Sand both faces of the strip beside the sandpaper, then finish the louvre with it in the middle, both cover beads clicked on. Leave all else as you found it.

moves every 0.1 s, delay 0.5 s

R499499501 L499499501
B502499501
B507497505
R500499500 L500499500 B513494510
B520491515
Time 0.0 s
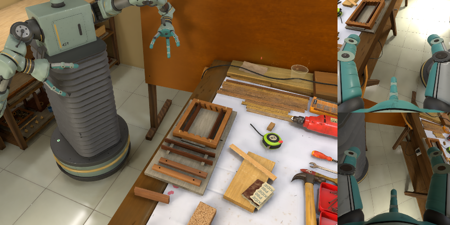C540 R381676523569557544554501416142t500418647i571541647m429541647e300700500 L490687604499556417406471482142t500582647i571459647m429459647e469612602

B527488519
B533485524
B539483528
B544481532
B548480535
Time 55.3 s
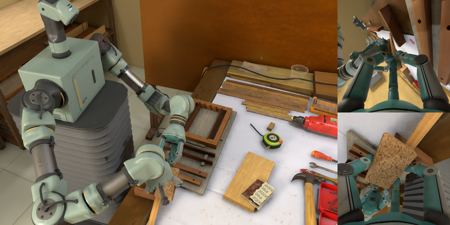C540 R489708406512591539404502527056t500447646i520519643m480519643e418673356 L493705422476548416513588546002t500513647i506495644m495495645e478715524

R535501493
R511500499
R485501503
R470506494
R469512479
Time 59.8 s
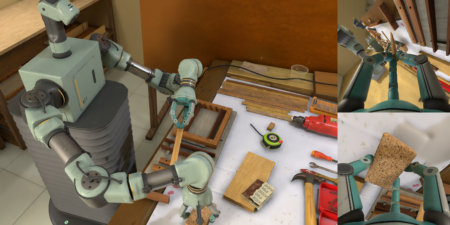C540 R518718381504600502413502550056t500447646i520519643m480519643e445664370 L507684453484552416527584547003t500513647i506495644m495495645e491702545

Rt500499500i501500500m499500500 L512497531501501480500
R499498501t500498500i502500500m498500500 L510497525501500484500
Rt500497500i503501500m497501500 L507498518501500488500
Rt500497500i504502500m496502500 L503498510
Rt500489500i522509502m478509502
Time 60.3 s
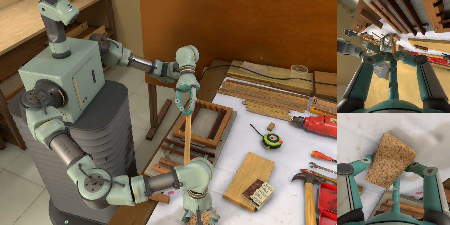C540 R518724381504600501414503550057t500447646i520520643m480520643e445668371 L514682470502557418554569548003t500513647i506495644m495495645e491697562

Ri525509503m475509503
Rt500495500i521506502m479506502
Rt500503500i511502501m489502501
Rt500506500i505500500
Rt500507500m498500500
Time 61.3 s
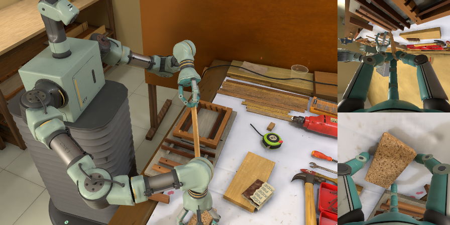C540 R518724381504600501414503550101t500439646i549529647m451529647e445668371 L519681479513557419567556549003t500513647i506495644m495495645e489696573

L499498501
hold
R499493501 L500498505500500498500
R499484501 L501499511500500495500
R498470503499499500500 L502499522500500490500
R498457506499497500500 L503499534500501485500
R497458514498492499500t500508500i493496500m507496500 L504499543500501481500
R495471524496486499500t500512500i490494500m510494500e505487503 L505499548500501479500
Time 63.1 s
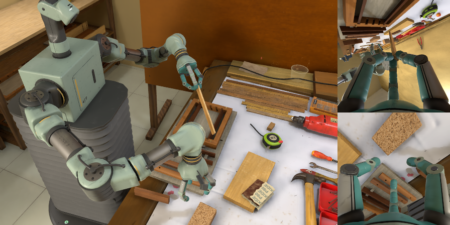C540 R516707398509599492402510516060t500461647i533519647m467519647e448658372 L525681512538544419586515549003t500513647i506495644m495495645e466699602

R494497535494479498500t500507498i490494496m510494496 L506500546500500479500t500487493i489507493m511509492
R494496535494480498500t500501500i498499499m503498499 L506500545500500479500t500488494i490507494m510508493
R493496535494480498500t500504499i496497499m505497498e513490515 L505500539501500482500
R493496534494479498500t500498501i504502502m495503502e514487518 L504500530501500486500
R493496534494479498500t500498501 L502499519501500491500
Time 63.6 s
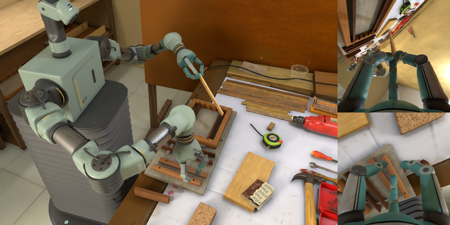C540 R513706414515598486402513482032t500476647i521512647m479512647e452655376 L529681534550529419586484548003t500513647i506495644m495495645e448702612

R493496534494479498500 L501498508500500495500
R493496534494479498500
R493496534494479498500 L499498499
R493496534494479498500
R493496534494479498500
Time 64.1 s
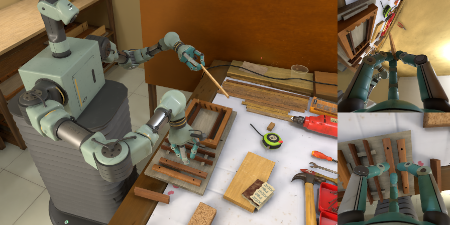C540 R511704430524596482414512450019t500481645i515509645m486508645e458651383 L532682553557514419578460547003t500513647i506495645m495495645e438708611

R495498533494480498500
R497504531494481498500
R501510524495484499500
R504516512497490499500
R505516503
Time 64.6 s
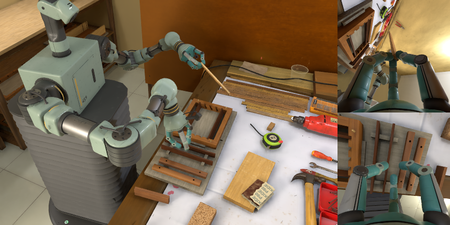C540 R509703446533593482436508424027t500478646i518510646m481511646e464646392 L532681556557511419576456548003t500513647i506495645m495495645e437709610

R503510498500499500500
hold
hold
hold
hold
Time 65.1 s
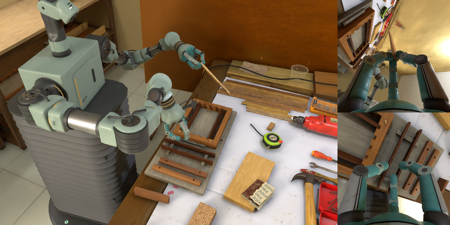C540 R509706459539591484459502409027t500478647i518510646m481511646e468645401 L532682556557511419576456548003t500513647i506495645m495495645e437709610

hold
L498498498
R499498498
hold
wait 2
R502506499
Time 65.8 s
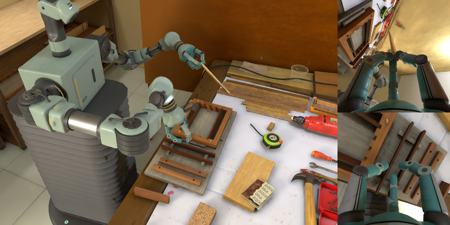C540 R510709459539591484460501409027t500478647i518510646m481511646e468647401 L532681556557511419576456547003t500513647i506495645m495495645e437709610

R506514498499500500500
R508520497e502507505 Le502500501
R508519496e502502505
R507517496
R505513497500500500500
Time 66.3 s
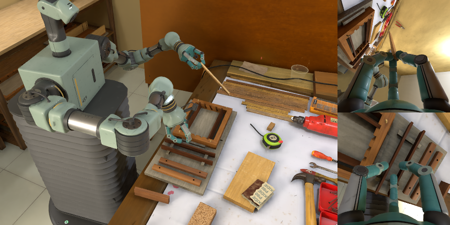C540 R510709458539591484460502409027t500478647i518510646m481511646e468647400 L532681555557511419576456547003t500513647i506495645m495495645e437709610

R503508498
hold
hold
Rt500504500i497499500m503498500
Rt500505500i496498500m504498500
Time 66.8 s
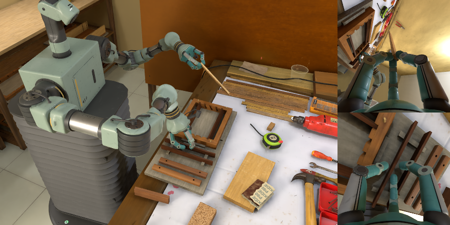C540 R514717457539591483459500409027t500478647i518510646m481511646e469649402 L532682555557511419576456548003t500513647i506495645m495495645e437709610

Rt500505500m504498500
R499499499t500505500i496498500m504498500
Rt500505500i496498500m504498500
Rt500505500i496498500m504498500
Rt500505500i496497500m504497500
Rt500499500i496497500m500499500
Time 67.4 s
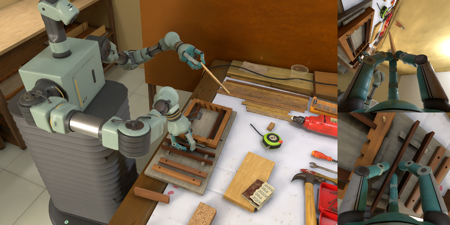C540 R515719457539591483459500409022t500482647i517510646m483510647e469651402 L532681555557511419576456547003t500513647i506495645m495495645e438709610

Ri496497500
Rt500503499i499498499m502498499
Rt500510496i495496496m508495496
Rt500514494i489493493m514492493
Rt500516492i486490490m516489490
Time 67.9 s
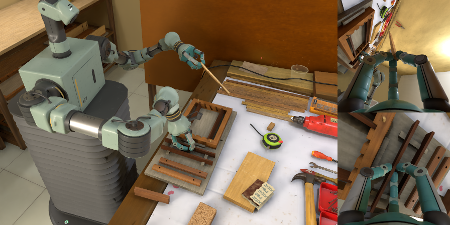C540 R515719457539591483459500409011t500487647i512508647m488508647e469651402 L532681555557511419576456547003t500513647i506495645m495495645e438709610

Rm511489492
Ri490490492m509490493
Rm508489493
Ri491489493
hold
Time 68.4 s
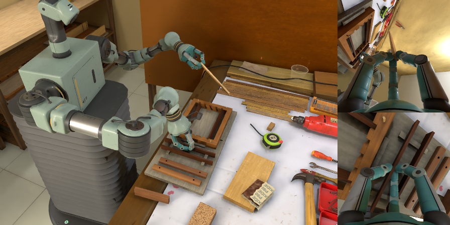C540 R515719457539591483459500409005t500488647i507507645m493507645e469651402 L532681555557511419576456547003t500513647i506495645m495495645e438709610

R499497500
R498490500m507488493
R498480500
R498468500498495499500
R500461501496490499500t500515492i492488493
R502467507495485498500
R506479513494482498500m506488494
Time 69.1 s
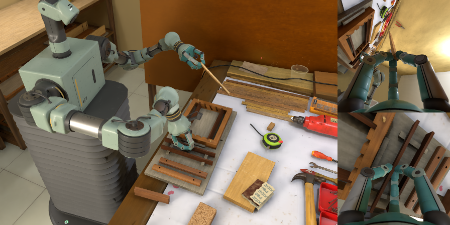C540 R515719457539591483459500409003t500488647i506506645m494506645e469651402 L532681555557511419576456547003t500513647i506495645m495495645e438709610

R508491517493481498500
R510495518492480498500
R509497519493480498500t500516491i493488494
R509498519493480497500
R509498519493480497500i494488494m505488494
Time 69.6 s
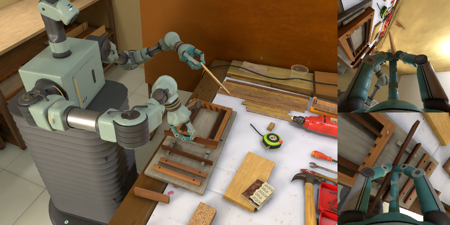C540 R516705459543589485475496403003t500488647i506506645m494506645e468640403 L532681555557511419576456547003t500513647i506495645m495495645e438709610

R509498519493480497500
R510498519493480498500
R510498519493480497500
R510498519493480497500i495488494m504488495
R509498519493480497500
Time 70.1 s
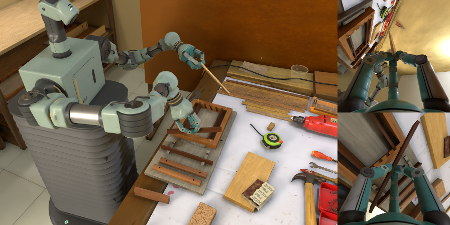C540 R521704467550586488502485401003t500488647i506505645m494506645e470638408 L532681555557511419576456547003t500513647i506495645m495495645e438709610

R509497518493480498500
R509497519493480498500
R509497519493480498500
R510498519493480497500
R510498519493480497500
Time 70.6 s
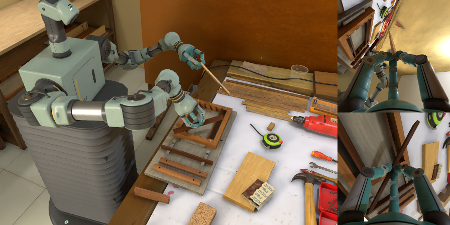C540 R526704477556583495532473409003t500488647i506505645m493505645e472636414 L532681555557511419576456547003t500513647i506495645m495495645e438709610

R510498518493480497500
R510497518493480497500e503505510
R509499518493480498500t500517490i496488494m503488495
R507506515493481498500
R505513510494482498500
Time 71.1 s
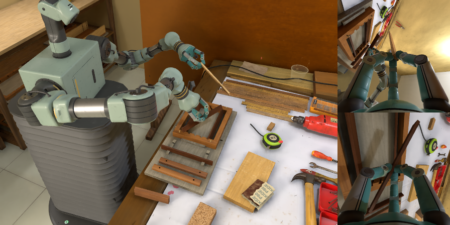C540 R531703486558581504557462427003t500488647i506505645m493505645e473636419 L532681555557511419576456547003t500513647i506495645m495495645e438709610

R502518505495486498500
R500516501497490498500
R499511500498494499500
hold
hold
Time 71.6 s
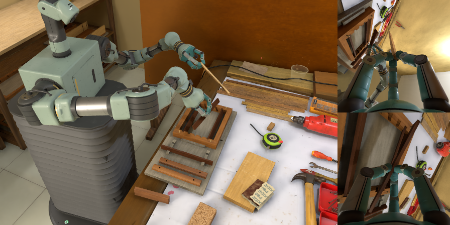C540 R536706494558580514576452456003t500488647i506505645m493505645e474638424 L532681555557511419576456547003t500513647i506495645m495495645e437709610

hold
R500499499501500504500
R501500498501500508500
R502502498501500507500
R501503499
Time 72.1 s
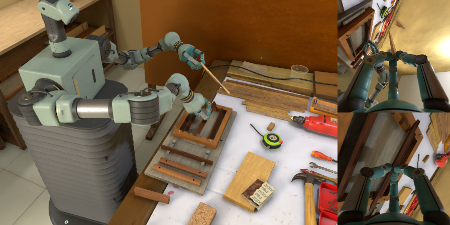C540 R536710495558580517579450465003t500488647i506505645m493505645e475641424 L532681555557511419576456547003t500513647i506495645m495495645e437709610

R500503499500500501500t500518490i496488495
R500501499
R499501499499499500500
R499501499
R499501499
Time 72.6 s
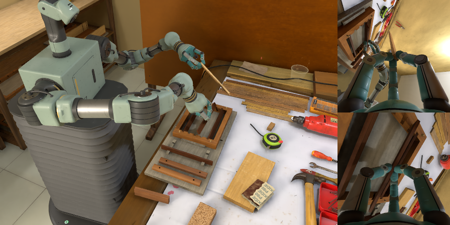C540 R537711495552584517583456464003t500488647i506505645m493505645e475641424 L532681555557511419576456547003t500513647i506495645m495495645e437709610

R500502499
R501502499t500515492i488492491m512492491
R502502500500501500500
R502501501
R501500502
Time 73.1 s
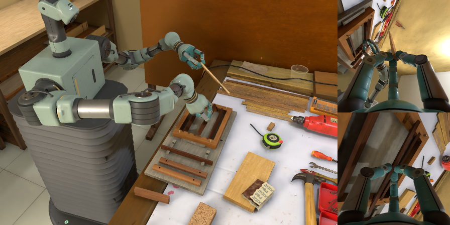C540 R537713495551584517583456466003t500488647i506505645m493505645e475642425 L532681555557511419576456547003t500513647i506495645m495495645e437709610

R500500501
R500500500501499499500
R499501499502499499500
R499501499502500499500
R499501499502500499500
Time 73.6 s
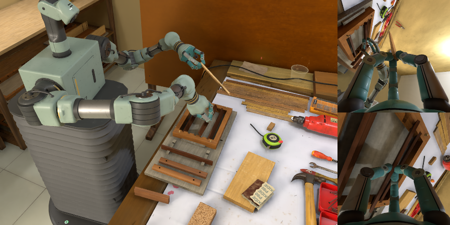C540 R539714495551584517583457465003t500488647i506506644m494506644e475644426 L532681555557511419576456547003t500513647i506495645m495495645e437709610

R499501499502500499500m511491492
R499501498503499499500
R499501497502498499500
R500502497
R502503497501499499500
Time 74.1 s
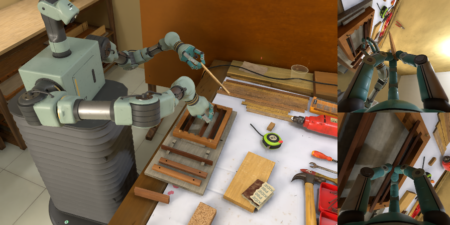C540 R539715495552583518583456464003t500488647i506506644m494506644e475645425 L532681555557511419576456547003t500513647i506495645m495495645e437709610

R502504497
R502504497
hold
hold
R499499499
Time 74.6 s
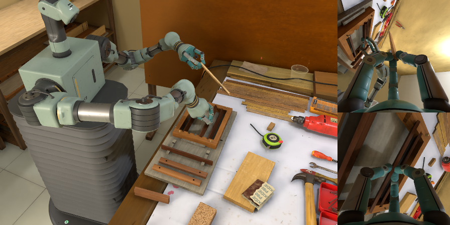C540 R539716495552582522583456465003t500488647i506506644m494506644e475647423 L532681555557511419576456547003t500513647i506495645m495495645e437709610

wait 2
Rt500507497i494495497m506495497
Rt500499500i499500500m501500500
Rt500499500i501501500m499501500
Rt500498499i502501499m498501499
Rt500497499i503502499m497502499
hold
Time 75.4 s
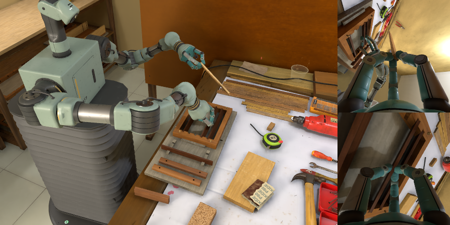C540 R540718494553582522583456465003t500488647i506506644m494506644e475649422 L532681555557511419576456547003t500513647i506495645m495495645e437709610

Rt500498500i502501500
Ri503501501m497500501
Ri504500502m496500502
Ri504500502m496500502
Ri503500501m497500501
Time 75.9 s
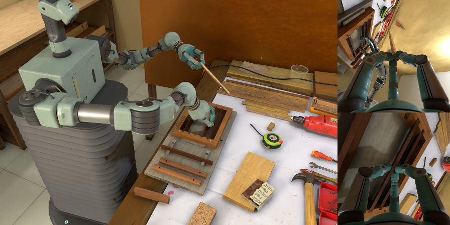C540 R540718494553582522583456465009t500485646i508507644m492508644e475649422 L532681555557511419576456547003t500513647i506495645m495495645e437709610

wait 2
R499488500
R498475500i501500500m499500500 L499500498
R496458501 L498505492500503500500
R492447501t500496500i504502500m495503500 L497513484500506500500
R482443502501498500500t500493500i506503500m494504500 L496523472500510500500
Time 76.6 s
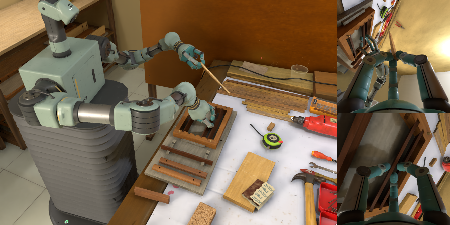C540 R540718494553582522583456465017t500483646i514509646m486508646e475649422 L532681555557511419576456547003t500513647i506495645m495495645e437709610

R471448501502495499500 L495531462500513500500
R466465493505489497500t500497500 L495533456500517500500e518513481
R467482482508485495500 L495528454500519499500e525509480
R470494475510482494500 L495517457500521499500t500487493i489508493m511509492e531502483
R472498474510482494500 L496508461501522500500t500485492i487509491m513510490e536494486
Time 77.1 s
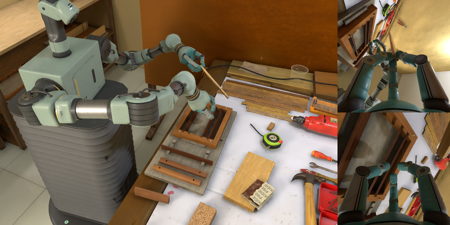C540 R539703494553582522583456465022t500480647i516509646m483510646e474640422 L532685552553512416579456544003t500513647i506495645m495495645e438709610

R477499479508485495500 L496501465500522500500t500484491i486510490m515511489
R483498486506489496500 L497499468500520500500t500488494i490507494m510508493
R490499493503494498500 L497498475500516500500
L497498482501512500500
L498498490501507500500
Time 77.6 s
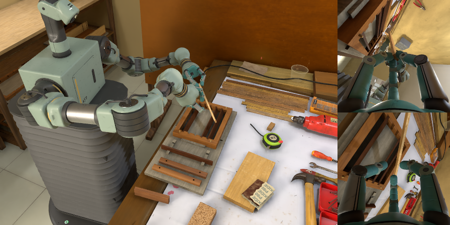C540 R525691489552575541585454477032t500476647i521512646m479512646e468633404 L529697532528511405587456520003t500513647i506495645m495495645e446714602

hold
hold
hold
R505505503501499502500
R510512508502498504500
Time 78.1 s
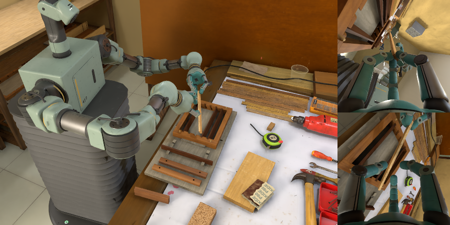C540 R520691485549570552586451485032t500476647i521512646m479512646e462639391 L528698520501511401590456496003t500513647i506495645m495495645e460710596

R514518512503498505500
R513518513503498504500
R511516511
R508512509
R504507506
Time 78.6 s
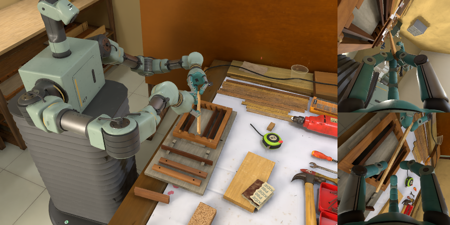C540 R521692486548570552587452485032t500476647i521512646m479512646e462639391 L528698520500512401590456495003t500513647i506495645m495495645e462709595

hold
hold
Rt500504500i497499500m503498500
Rt500505500i496498500
Rt500505500m503498500
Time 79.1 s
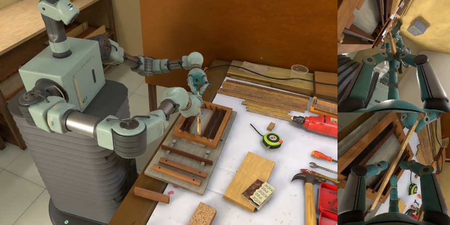C540 R526700491543571556589457486032t500476647i521512646m479512646e467645397 L528698520500512401590456495003t500513647i506495645m495495645e462709596

Rt500505500i496498500m503498500
Rt500505500i496498500m503498500
Rt500505500i496498500m503498500
Rt500505500i496498500m504498500
Rt500505500i496498500
Rt500500499i496497500m504498500
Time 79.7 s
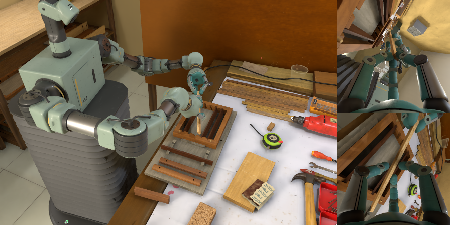C540 R527701491543571556589457486024t500481647i518510646m482511646e467646398 L528698520500512401590456495003t500513647i506495645m495495645e462709596

Rt500499500i501500500m504497500
Rm504497500 Li490507493
Rm502498500
Rt500506497i493495497m505497497
Rt500511494i486492493m510493493
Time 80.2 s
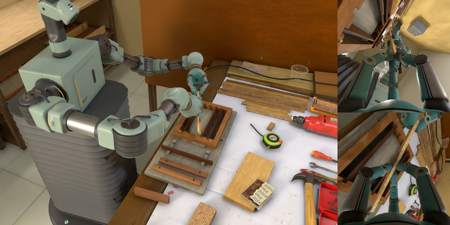C540 R527701491543571556589457486013t500487647i513508647m486508646e467646398 L528698520500512401590456495003t500513647i506495645m495495645e462709596

Rt500514492i483490490m514491490
Ri489491492m511491492
Ri492491494
Rm509490493
hold
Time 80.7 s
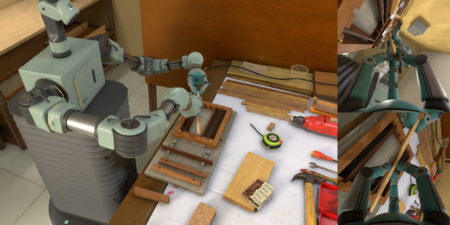C540 R527701491543571556589457486010t500486647i512507646m490507647e467646398 L528698520500512401590456495003t500513647i506495645m495495645e462709596

hold
Rt500512494i493490494m508490493 Lt500494497i495504497m505504496
Lt500499500i499500500m501500500
Lt500501500i501499500m499499500
Rm507489494 Lt500502500i502499500m498499500
Lt500503499i503498499m497499499
Rt500513493i494490495 Lt500507499i507496500m491496500
Lt500515499i515492501m483492501
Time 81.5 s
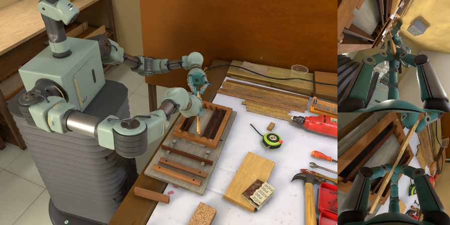C540 R527701491543571556589457486003t500488646i506505644m493505644e467646398 L528698520500512401590456495004t500514647i507495645m495494645e462709596

Ri489492492m511493492 Lt500516500i518491502m481491502
Lm486493501
Li508496501m492496500
hold
Li502499500
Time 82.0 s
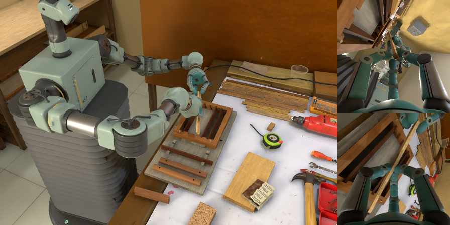C540 R527701491543571556589457486003t500487646i506505644m493505644e467646398 L528698520500512401590456495017t500520647i512491645m488491645e462709596

hold
hold
L498497505
L498494514
L499489526501498501500
L500484534503494504500
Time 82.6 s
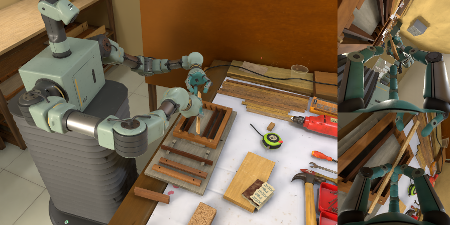C540 R527701491543571556589457486003t500487646i506505644m494505644e467646398 L528698520500512401590456495051t500534647i529483647m471483646e462709596

R499500501499502500500 L501481535506490507500
R499501503497504500500 L502481529509486510500
R500502505494508500500 L503481523510484511500
R501504508492512500500 L503482521510484512500e492480520
R503505510490516500500 L503482520510484512500e494477519
R503506512489518499500 L503483520510484512500e495475518
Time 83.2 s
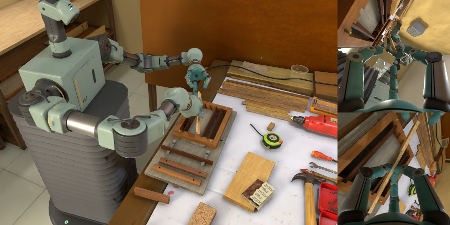C540 R527701491543571556589457486003t500487646i506505644m494505644e467646398 L528695528503513401591458497052t500534647i529483647m471483646e460706601

R504506512488518499500 L503482520511484512500e497471518
R503507511489517499500 L503483520510484512500e498470517
R502509508491513499500 L503484517509486510500
R500514504495508500500 L502488512507489508500
R500514501498504500500 L501492507505493505500
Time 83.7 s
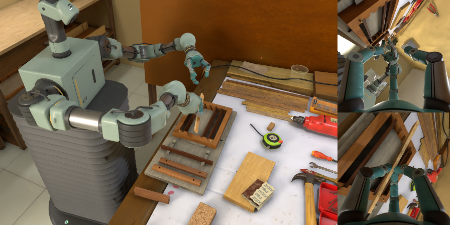C540 R528703494551576539586455476003t500487646i506505644m494505644e471641410 L531687541523532408596475516052t500534647i529483647m471483646e454694613

L500495503
hold
R498499500
hold
hold
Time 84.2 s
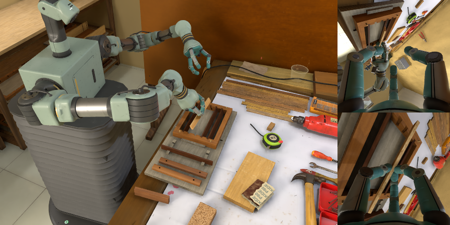C540 R530708498558580518580450466003t500487646i506505644m494505644e474638423 L533682549535548419594486533052t500534647i529483647m471483646e453684619

hold
R500501498501498503500
R502502497502497505500
R503502497501497505500
R502502498
